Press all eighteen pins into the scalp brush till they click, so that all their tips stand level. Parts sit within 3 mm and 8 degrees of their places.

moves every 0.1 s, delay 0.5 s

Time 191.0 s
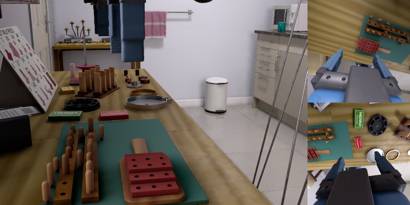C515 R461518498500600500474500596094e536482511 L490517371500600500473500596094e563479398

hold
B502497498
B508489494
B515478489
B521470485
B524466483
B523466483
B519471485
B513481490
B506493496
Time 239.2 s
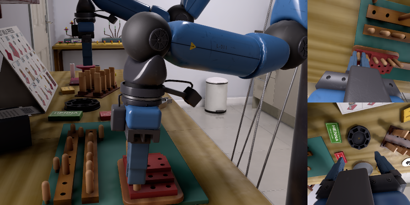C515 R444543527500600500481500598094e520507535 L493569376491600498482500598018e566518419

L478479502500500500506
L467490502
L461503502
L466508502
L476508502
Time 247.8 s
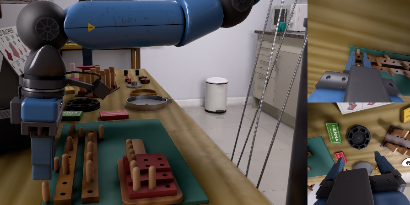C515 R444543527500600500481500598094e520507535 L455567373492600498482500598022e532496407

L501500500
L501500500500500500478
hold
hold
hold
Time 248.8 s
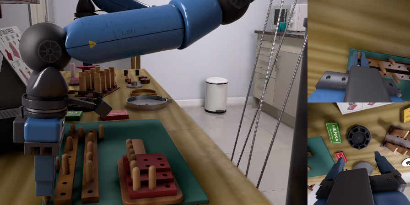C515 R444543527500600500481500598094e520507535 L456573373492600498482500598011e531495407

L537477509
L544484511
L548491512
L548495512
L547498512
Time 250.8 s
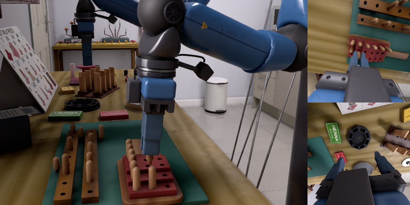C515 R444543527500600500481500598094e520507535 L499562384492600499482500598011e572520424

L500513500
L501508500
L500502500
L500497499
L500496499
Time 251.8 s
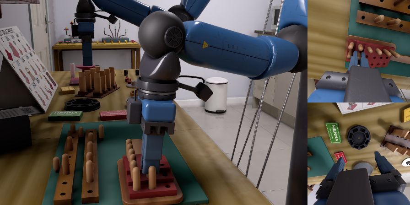C515 R444543527500600500481500598094e520508535 L498569384492600499482500598011e572520424

L500501500
L500503500500500500510
L501502500500500500505
hold
hold
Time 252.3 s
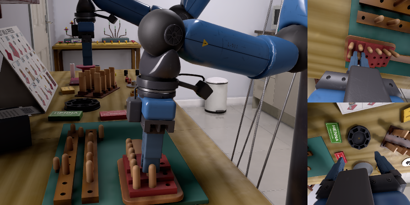C515 R444542527500600500481500598094e520507535 L498568384492600498482500598011e572520424

L500498500
L500489500
L499478501
L496471506
L491471513500500500506
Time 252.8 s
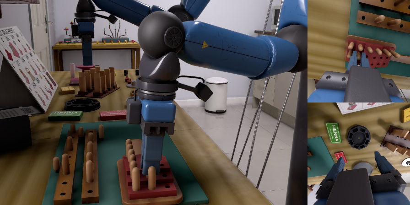C515 R444543527500600500481500598094e520507535 L498569384492600498482500598016e572520424

L483482525
L475494535
L472501539
L471504540
L472506540
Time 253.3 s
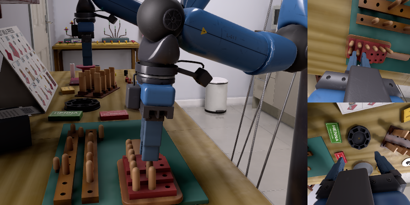C515 R444542527500600500481500598094e520507535 L497559386491600498482500598016e570519423

L472507539
L472508539
L472509538
L474512537
L476514535
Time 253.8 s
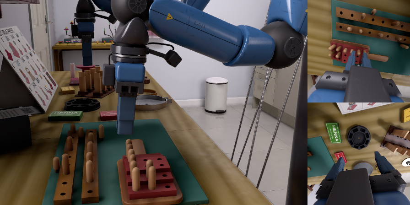C515 R444543527500600500481500598094e520507535 L483557406492600498482501598022e562517427

L480512527
L486509519
L493505510
hold
hold
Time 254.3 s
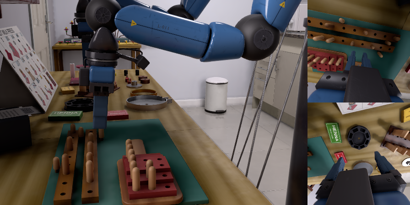C515 R444543527500600500481500598094e520507535 L467563427492600498482501598022e550513433

hold
hold
L500510499
L501519499
L501517500
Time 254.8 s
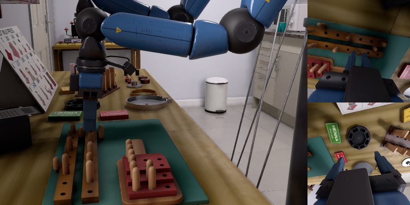C515 R444543527500600500481500598094e520507535 L462567434492600498482500598022e547511434

L500511500
L500505500
hold
hold
L500500500500501500478
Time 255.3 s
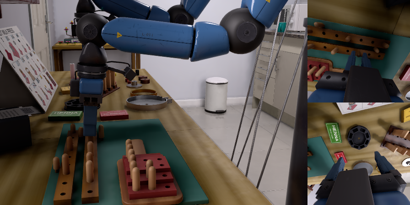C515 R444543527500600500481500598094e520507535 L462572434492600498482500598022e547511434

hold
hold
hold
hold
hold
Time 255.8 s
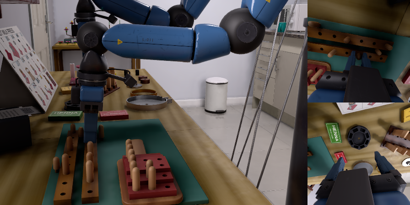C515 R444543527500600500481500598094e520507535 L462574434492600498483500599022e547511434

hold
hold
L501494499
L501483499
L506476492
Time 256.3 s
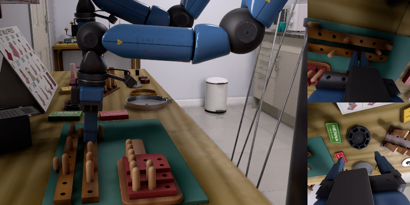C515 R444543527500600500481500598094e520507535 L462574434492600498483500599011e547511434

L515474481
L523477472
L527483466
L530489464
L530492463
L530495463
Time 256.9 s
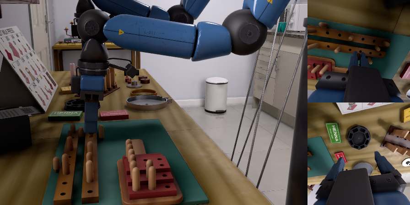C515 R444543527500600500481500598094e520507535 L467564428491600499483500599011e550513433

L530497463
L529498463
L529499463
L526501468
L520503476
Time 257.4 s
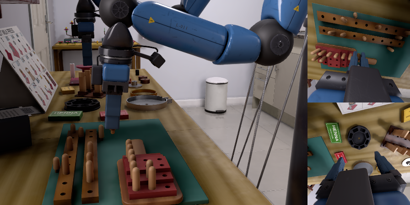C515 R444543527500600500481500598094e520507535 L481559410491600499483500599011e563518428

L511502485
L504501494
hold
L500500501
hold
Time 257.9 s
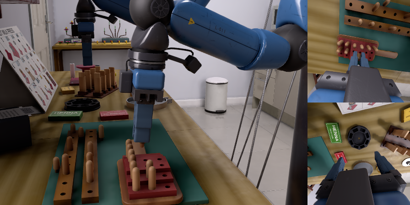C515 R444542527500600500481500598094e520507535 L496559392491600499483500599011e571520425

L500506500
L500518500
L500522500
L500517500
L500513500
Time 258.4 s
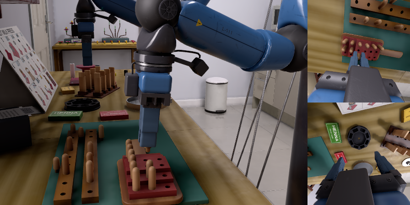C515 R444543527500600500481500598094e520507535 L497559390492600498483500599011e572520425

L500513500
L500514501
hold
L500506500
L500500500
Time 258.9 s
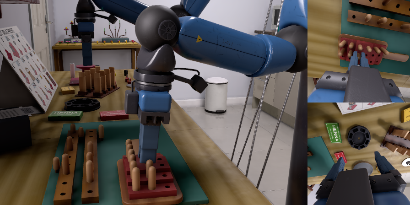C515 R444542527500600500481500598094e520507535 L497568390491600498483500599011e573520426

L500497500
L500496500
hold
hold
hold
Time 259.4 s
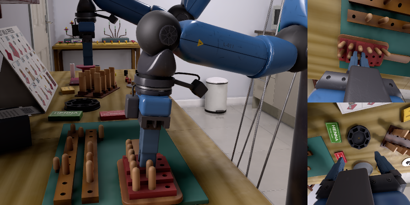C515 R444543527500600500481500598094e520507535 L497569390491600498483500599011e573520426

hold
hold
L500501500
L500503500500499500510
L500502501500499500505
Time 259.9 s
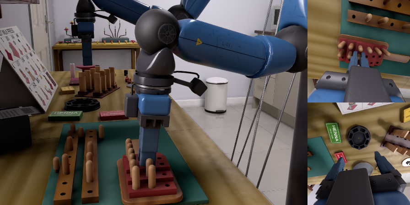C515 R444542527500600500481500598094e520507535 L497568390492600498483500599011e573520426

hold
hold
hold
hold
L501498500
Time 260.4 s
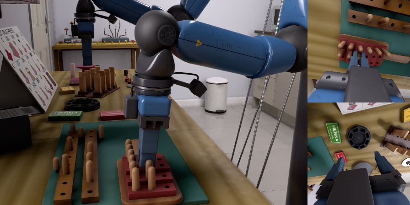C515 R444542527500600500481500598094e520507535 L497569390492600498482500598012e573520426

L501488500
L499479500500501500500
L489474502500502500500
L478474506500504500506
L467482509500506500500
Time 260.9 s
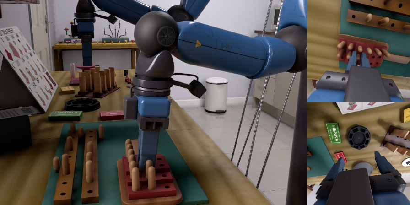C515 R444543527500600500481500598094e520507535 L497569390492600498482500598016e573520426

L459491510500507500500
L455497511500508500500
L455501511500508500500
L456505511500508500500
L457508511500508501500
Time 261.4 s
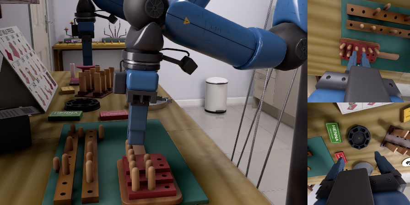C515 R444542527500600500481500598094e520507535 L485556393491600499490500599022e564518423

L460513510500507501500
L464518509500506501500
L476520506500505501500
L488519503
L496512501
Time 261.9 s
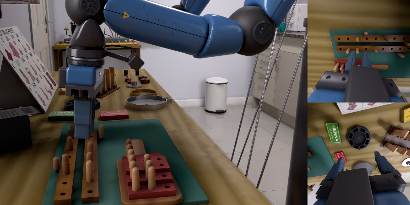C515 R444543527500600500481500598094e520507535 L460559399492600500505500600022e544508421

hold
hold
hold
L501510500
L501519500
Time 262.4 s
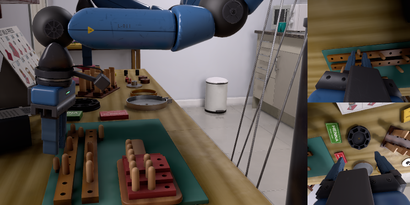C515 R444543527500600500481500598094e520507535 L451568401491600501511500599022e534501420

L501517500
L501510500
L501505500
hold
hold
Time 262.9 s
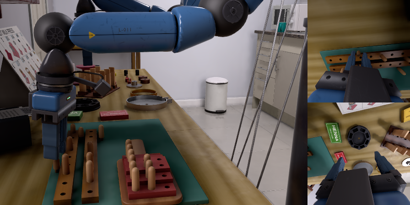C515 R444543527500600500481500598094e520507535 L451573402491600501511500599022e533501420

L500499500500500500478
hold
hold
hold
hold
hold
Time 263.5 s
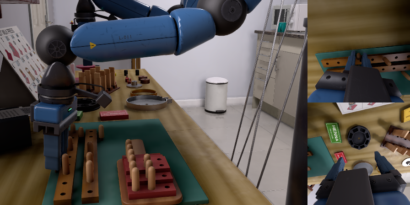C515 R444543527500600500481500598094e520507535 L452575401491600501511500599022e533501420

L501498500
L501489500
L503478500
L513470499500498500500
L526469497501495499500
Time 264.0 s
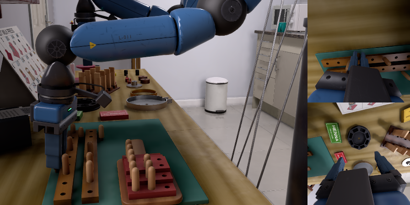C515 R444543527500600500481500598094e520507535 L452575401491600501511500599011e533501420

L538476495501493499500
L546484494500492500500
L549492495500491500500
L549496495500491499500
L549499494500492499500
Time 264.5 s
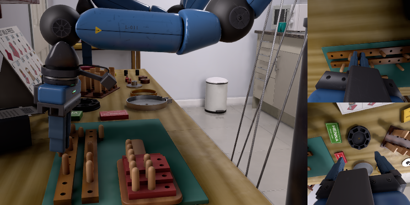C515 R444543527500600500481500598094e520507535 L457563401491600501507500600011e540506421

L546502494500492499500
L537503496500493499500
L527502497500495499500
L515502498500497500500
hold
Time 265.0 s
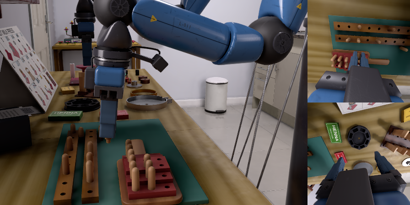C515 R444543527500600500481500598094e520507535 L484558398491600499491500600011e563517424

hold
hold
L500511500
L500522500
L500521500
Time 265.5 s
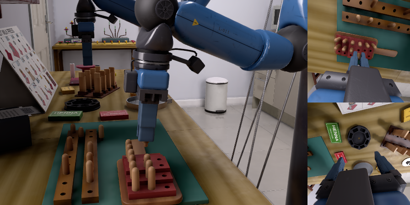C515 R444542527500600500481500598094e520507535 L496559397491600499483500599011e573520427

L500515500
L500513500
L500514500
L501513500
hold
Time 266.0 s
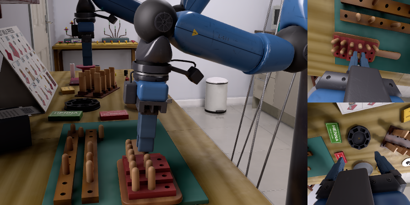C515 R444543527500600500481500598094e520507535 L496566396491600499483500599011e574520427

L500502500
L500497500
L500496500
hold
L500496500
